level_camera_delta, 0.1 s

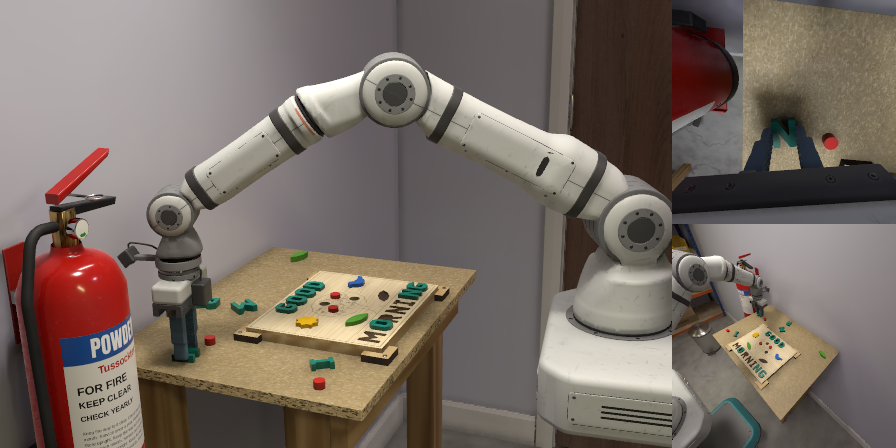R -254 560 1222, 0 100 0, 23 0 97, 28. Base. Camera 579, -1 29 96, 100 3 0

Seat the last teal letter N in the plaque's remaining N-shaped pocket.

R500495500500500500473 B500500500
